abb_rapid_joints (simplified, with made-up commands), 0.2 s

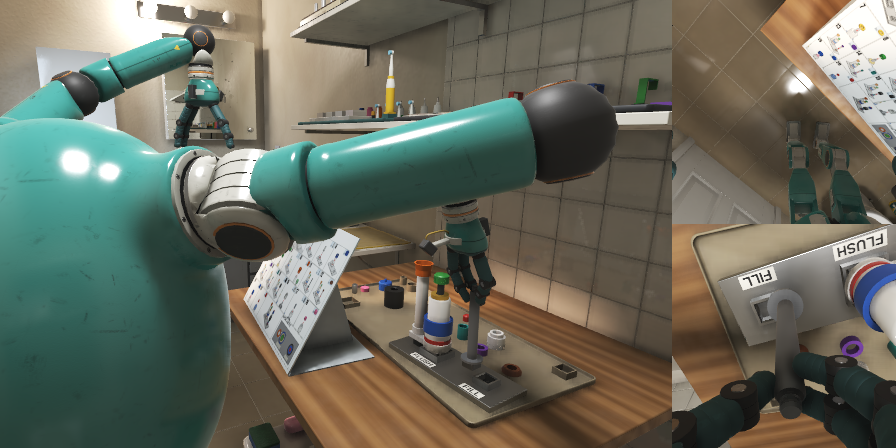R joints 50 106 -46 119 85 -77 -5, 375 -476 186, 16 -22 -96, 78 63 -1, 8, tips 0 -12 145, 12 13 146, -12 13 146. L joints 116 55 -67 71 -72 115 -43, 492 193 442, 0 0 -100, 0 -100 0, 126, tips 0 75 145, 12 -74 147, -12 -74 147. Torso joints 482. Base. Camera -388 -502 463, 91 35 -21, 36 -93 1
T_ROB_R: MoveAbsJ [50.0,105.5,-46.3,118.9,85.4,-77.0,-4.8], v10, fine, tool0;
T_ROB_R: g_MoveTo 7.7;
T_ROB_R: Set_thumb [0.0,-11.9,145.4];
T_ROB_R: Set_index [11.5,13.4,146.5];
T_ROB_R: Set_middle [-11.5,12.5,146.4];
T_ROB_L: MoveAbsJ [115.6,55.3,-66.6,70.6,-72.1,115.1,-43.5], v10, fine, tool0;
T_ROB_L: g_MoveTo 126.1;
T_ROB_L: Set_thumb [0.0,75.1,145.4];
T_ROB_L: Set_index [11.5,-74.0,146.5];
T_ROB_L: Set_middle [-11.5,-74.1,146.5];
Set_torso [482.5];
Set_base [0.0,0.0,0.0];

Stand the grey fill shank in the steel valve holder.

T_ROB_R: MoveAbsJ [50.1,105.5,-46.2,118.9,85.7,-77.1,-4.8], v10, fine, tool0;
T_ROB_R: g_MoveTo 0.0;
T_ROB_R: Set_thumb [0.0,-1.4,140.8];
T_ROB_R: Set_index [11.5,4.6,142.9];
T_ROB_R: Set_middle [-11.5,4.2,143.5];
T_ROB_L: MoveAbsJ [115.6,55.4,-66.6,70.7,-72.1,115.1,-43.5], v10, fine, tool0;
Set_base [0.1,0.1,0.0];
